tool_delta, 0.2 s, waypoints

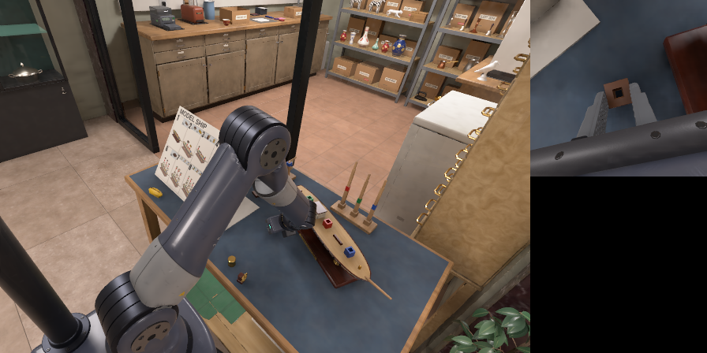R 91 714 636, -22 83 51, 92 0 40, 31. Base. Camera 1506, 5 62 78, 100 -8 0

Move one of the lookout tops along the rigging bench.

R495499507500499500470 B500500500
